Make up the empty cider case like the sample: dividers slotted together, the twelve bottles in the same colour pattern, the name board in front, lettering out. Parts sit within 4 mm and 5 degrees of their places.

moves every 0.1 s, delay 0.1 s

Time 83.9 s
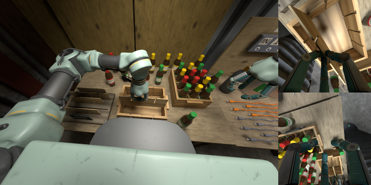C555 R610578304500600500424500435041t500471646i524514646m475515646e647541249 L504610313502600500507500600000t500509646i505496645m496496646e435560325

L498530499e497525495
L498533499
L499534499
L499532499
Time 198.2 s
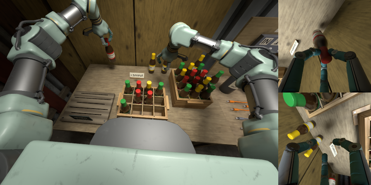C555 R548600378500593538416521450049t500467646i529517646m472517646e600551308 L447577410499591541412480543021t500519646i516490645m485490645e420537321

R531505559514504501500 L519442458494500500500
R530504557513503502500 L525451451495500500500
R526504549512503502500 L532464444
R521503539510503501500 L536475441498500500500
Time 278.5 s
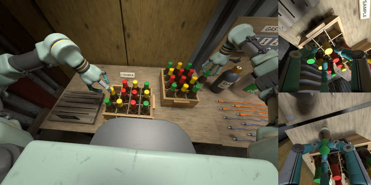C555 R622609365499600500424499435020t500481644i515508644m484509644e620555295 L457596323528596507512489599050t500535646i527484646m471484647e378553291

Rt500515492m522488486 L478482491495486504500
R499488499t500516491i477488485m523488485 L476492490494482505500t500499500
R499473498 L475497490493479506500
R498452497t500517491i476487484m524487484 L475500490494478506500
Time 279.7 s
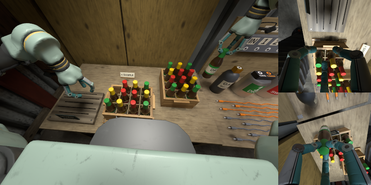C555 R619566362499600500424500435019t500482644i514503643m485513644e617532295 L434592315506600502451502587050t500533646i528484646m472483647e370547281

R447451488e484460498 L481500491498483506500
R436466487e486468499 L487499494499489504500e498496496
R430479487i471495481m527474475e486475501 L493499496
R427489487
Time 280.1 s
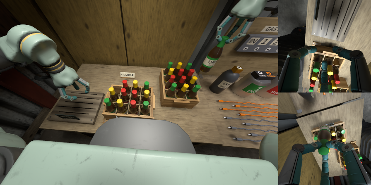C555 R602551360500600500424500435019t500482644i513504643m484512645e614519294 L429593313500600500436500577050t500533646i528484646m472483647e369547278

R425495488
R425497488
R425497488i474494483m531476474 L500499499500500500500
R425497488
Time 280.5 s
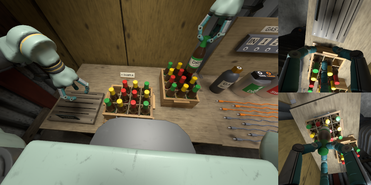C555 R579550356500600500424500435019t500482644i511506643m480509645e610514295 L428593312500600500435500576050t500533646i528484646m472483647e368546277

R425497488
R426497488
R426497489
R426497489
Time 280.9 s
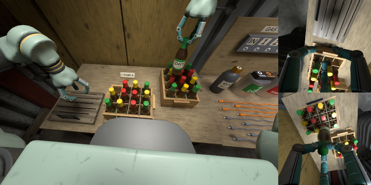C555 R555550353500600500424500435019t500482644i510507643m480509645e600510300 L428593312500600500435500576050t500533646i528484646m472483647e369546277

R426498489i476493484m533477473e451496519
R426498488500500500500
R426498488
R426497488t499521487i477493485
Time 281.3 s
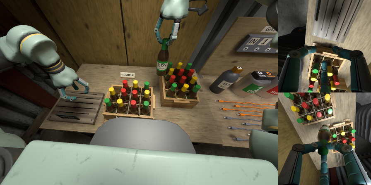C555 R531550350500600500424500435019t500482644i510507643m480509645e586507305 L428593312500600500435500576050t500533646i528484646m472483647e369546277

R426497488
R427497488
R427497488
R427497488t499521488i478494486m533477472
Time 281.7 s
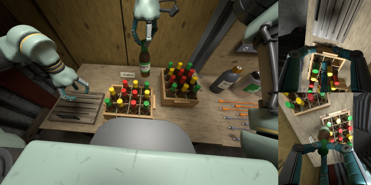C555 R507550347500600500424500435019t500482644i510507643m480509645e567505308 L428593312500600500435500576050t500533646i528484646m472483647e369546277

R427497489
R427500489
R429505489e424517493
R436517489e434529496
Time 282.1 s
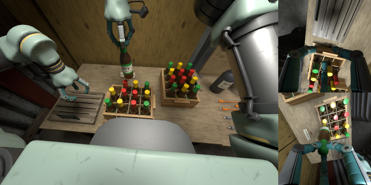C555 R484550344500600500424500435019t500482644i510507643m480509645e545505307 L429593312500600500435500576050t500533646i528484646m472483647e369546277

R447532490t499521488i479494487m534478471e448536500
R464544493t499521488e467537504
R479550495t499521488
R491546497t499520489i479494488
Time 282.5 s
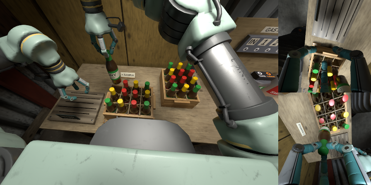C555 R467561342500600500424500435019t500482644i511507643m480510645e528514307 L429593313500600500435500576050t500533646i528484646m472483647e370546278

R498538497t499520489
R500525498t499520488
Rt498521488m534477470
Rt498520488
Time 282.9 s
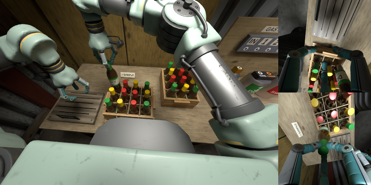C555 R465573341500600500424500435019t500482644i511507643m480510645e528522310 L429593312500600500435500576050t500533646i528484646m472483647e370546278

Rt498520488i480495488
R502497498t498520488
Rt498520488
Rt498520489
Rt498520489
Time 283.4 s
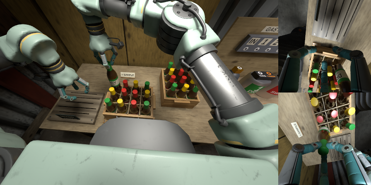C555 R465574341500600500424500435019t500482644i511507643m480510645e529523310 L429593312500600500435500576050t500533646i528484646m472483647e370546278

R503497498t498520489i481495489 L502498499
R504497498t498520488
Rt498520488i481496489m535477469
Rt498520488
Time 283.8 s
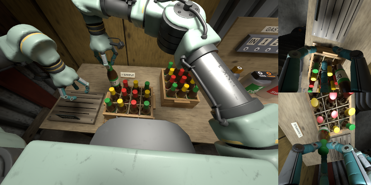C555 R466574341500600500424500435019t500482644i511507643m480510645e529523310 L429593313500600500435500576050t500533646i528484646m472483647e370546278

Rt498520489i481496490 L502499498
Rt498520489i482496490
Rt498520489
Rt498520489
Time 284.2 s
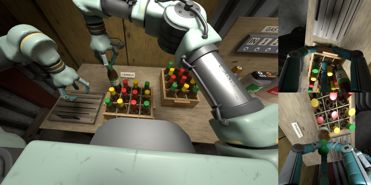C555 R466574341500600500424500435019t500482644i511507644m480510645e529523311 L429593312500600500435500576050t500533646i528484646m472483647e370546278

R502500497500500501500t498520489
R503505496501500502500t498520489
R503509496501500504500t498520489i482497490
R503510495502500505500t498520489m535477468
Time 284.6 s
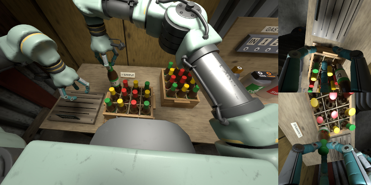C555 R466575341499600500424499435019t500482644i511507644m480510645e530523311 L429593312500600500435500576050t500533646i528484646m472483647e370546278

R503509496t498520489
R503506496501500503500t498520489 L501498499
R502503497501500502500t498520489
Rt498520489i482497491
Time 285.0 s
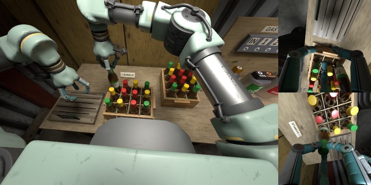C555 R466579340495600502424497435019t500482644i511507644m481510645e535526313 L429593312500600500435500576050t500533646i528484646m472483647e370546278

Rt498520489
Rt498520489
Rt498520489
Rt498520489
Rt498520489i482498491
Rt498519489
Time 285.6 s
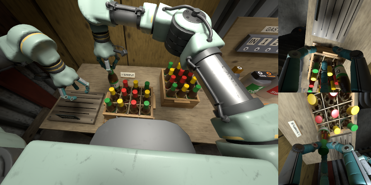C555 R466579340494600502424497435019t500482644i512507644m481510645e536527314 L429593313500600500435500576050t500533646i528484646m472483647e370546278

Rt498519489
R502498499499500500500t498519489m534476467
R502500499t498519489
R502503499t498519489
R501506498t498520490
R501509498t498520489
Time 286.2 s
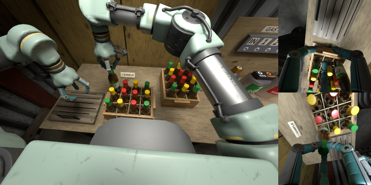C555 R466580340494600501424496435019t500482644i512507644m481510645e536527314 L429593313500600500435500576050t500533646i528484646m472483647e370546278

R501512498t498520489
R502517498500500500500t498520489i482499491
R502521498t498520489
R502528499t498520489
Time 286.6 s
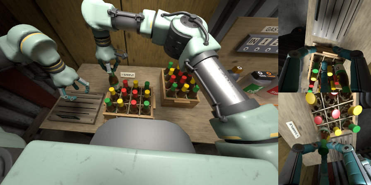C555 R466584340494600501424496435019t500482644i512507644m481510645e536530314 L429593313500600500435500576050t500533646i528484646m472483647e370546278

R501533499t498520489
R501535499t498520489
R501534498t498520489
R501530498t498520489
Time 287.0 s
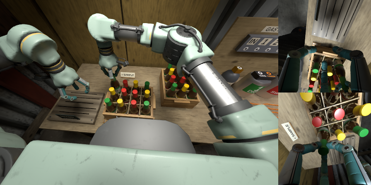C555 R466595340495600501424496435019t500482644i512507644m481510645e536537316 L429593313500600500435500576050t500533646i528484646m472483647e370546278

R501524498t498520489
R501516498t498520489m534476467
R501509498t498520489
R501504498t498520489
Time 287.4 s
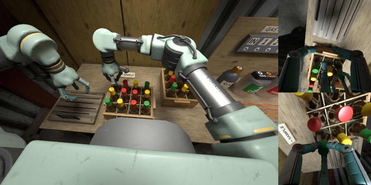C555 R466604340495600501424496435019t500482644i512507644m481510645e536544316 L429593312500600500435500576050t500533646i528484646m472483647e370546278

Rt498520489i482500492
Rt498520489
R501498499t498520489
Rt498520489
Rt498520489i482499491
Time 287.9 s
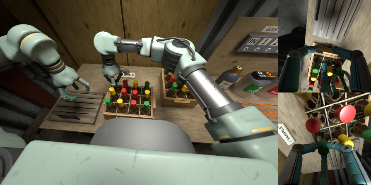C555 R466606340495600501424496435019t500482644i512507644m481510645e536545316 L429593313500600500435500576050t500533646i528484646m472483647e370546278

Rt498520489
Rt498519490i484497492m534478470
R502503498t499509496i492499497m518487489 L491498499
R502509498t500499500i500501500m500500501 L475498501
R502507498t500498500i501501500m499500500 L462498502
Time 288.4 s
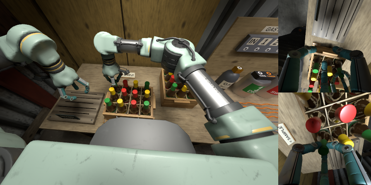C555 R466606340494600501424496435020t500482644i512507644m480510645e536545316 L428593313500600500435500576050t500533646i528484646m472483647e370546278

R502501498t500497500i503502500m498500500 L457499502
R502485499t500497500i503502500m498501499 L466499501
R503469499t500494501i509505501m497502500 L479499500
R503460497t500494502i509505502m496503501
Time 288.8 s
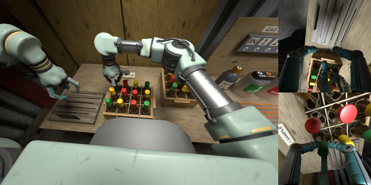C555 R467606341495600501424496435028t500478644i515509644m477512645e537546317 L416593314500600500435500576050t500533646i528484646m472483647e365546268

R503459493500500499500t500495502i508504502m497503501 L499498499
R501471481500500498500i505502501
R497486466500500496500t500498501m501500501
R494499458499500496500i502501500
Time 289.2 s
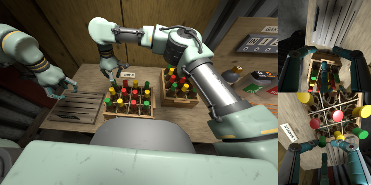C555 R467595338495600501424497435041t500472646i523514646m473515646e537537316 L414593314500600500435500576050t500533646i528484646m472483647e364546266

R494504460499500496500
R497503471m501500500
hold
L502498499
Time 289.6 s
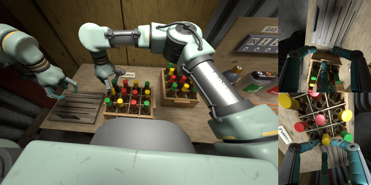C555 R465596327500600500424500435041t500471647i525515646m475514647e535534315 L414593314500600500435500576050t500533646i528484646m472483647e365546266

hold
hold
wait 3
R500499498
hold
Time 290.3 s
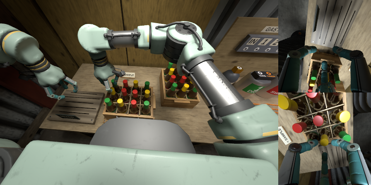C555 R465596326500600500424500435041t500471647i525515646m475515647e535534315 L414593314500600500435500576050t500533646i528484646m472483647e365546266

R500499499
hold
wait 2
R501510499
R501521500500500499500
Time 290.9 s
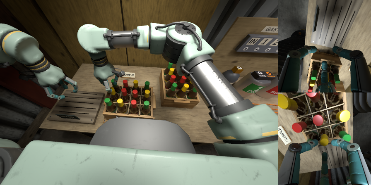C555 R465596326500600500424500435041t500471647i525515646m475515647e535534315 L414593314500600500435500576050t500533646i528484646m472483647e365546266

R501529500
R501528500
R502519499
R502510499
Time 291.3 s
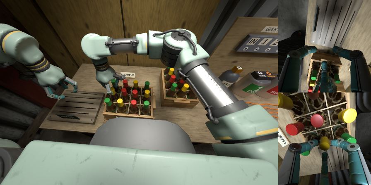C555 R465603326501600500424500435041t500471647i525515646m475515647e534539316 L414593314500600500435500576050t500533646i528484646m472483647e365546266

hold
hold
hold
Rt500505500i497498501m504497500
Rt500511500i491494501m505497500
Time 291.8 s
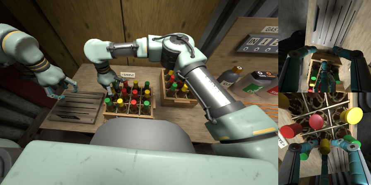C555 R465606326501600500424500435041t500471647i525515646m475515647e534541316 L414593314500600500435500576050t500533646i528484646m472483647e365546266

Rt500506500i491495500m505497500
Rt500506500i494497500m505497500
Ri497498500m505497500
Rt500507497i492495496m508496496
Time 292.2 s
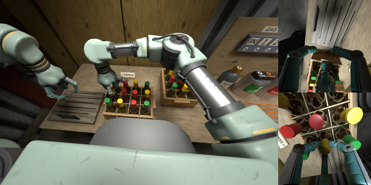C555 R465606326501600500424500435026t500480647i518510647m480511647e534541316 L414593314500600500435500576050t500533646i528484646m472483647e365546266

Rt500511494i484491491m513492492
Rt500510495i486492492m511493493
Rt500508496i488493493m509495495
R501494498t500511495i484491491m514493493
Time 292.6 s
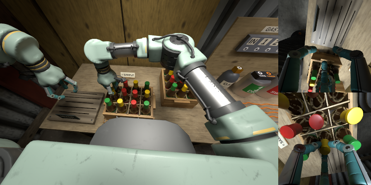C555 R465607326501600500424500435021t500482646i516509646m483509646e534541316 L414593314500600500435500576050t500533646i528484646m472483647e365546266

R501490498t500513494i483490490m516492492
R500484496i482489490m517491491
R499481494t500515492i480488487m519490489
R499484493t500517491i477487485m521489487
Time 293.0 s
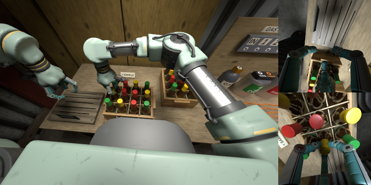C555 R465605326501600500424500435021t500482646i516509646m483509646e534540316 L414593314500600500435500576050t500533646i528484646m472483647e365546266

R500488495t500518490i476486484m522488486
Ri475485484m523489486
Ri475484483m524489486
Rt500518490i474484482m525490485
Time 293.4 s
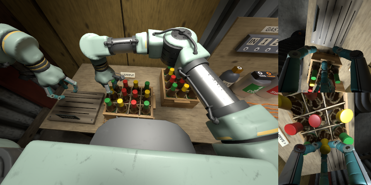C555 R464601325501600500424500435020t500483645i516510646m483508645e534537315 L414593314500600500435500576050t500533646i528484646m472483647e365546266

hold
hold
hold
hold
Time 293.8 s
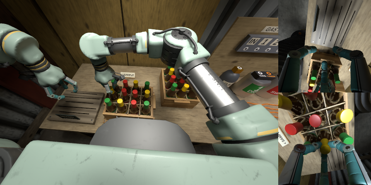C555 R464601325501600500424500435020t500483645i516510646m483508645e534537315 L414593314500600500435500576050t500533646i528484646m472483647e365546266

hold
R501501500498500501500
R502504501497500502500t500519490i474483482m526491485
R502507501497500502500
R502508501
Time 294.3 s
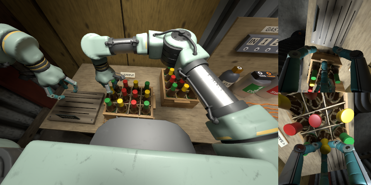C555 R464602325500600498424498435020t500484645i516509646m483509645e534538315 L414593314500600500435500576050t500533646i528484646m472483647e365546266

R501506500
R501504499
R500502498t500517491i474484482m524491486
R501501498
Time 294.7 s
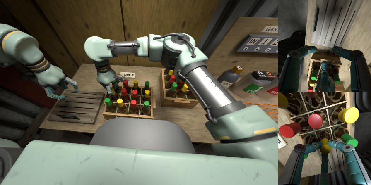C555 R464605325499600497424497435020t500484645i517509646m484509645e535541316 L414593314500600500435500576050t500533646i528484646m472483647e365546266

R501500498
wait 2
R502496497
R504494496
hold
